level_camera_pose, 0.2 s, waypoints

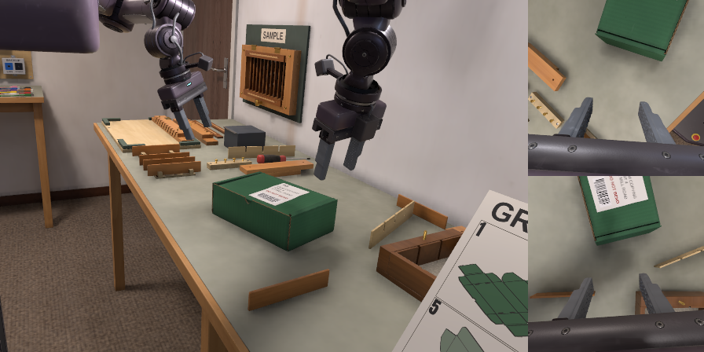R 137 203 700, -7 95 30, 80 -12 58, 60. L -143 217 999, 36 93 12, -46 29 -84, 60. Base. Camera 394, 2 31 95, 100 -7 0
R534551425493595530580488558060 L464554500536593512454529416060 B500500500

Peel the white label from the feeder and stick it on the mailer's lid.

done
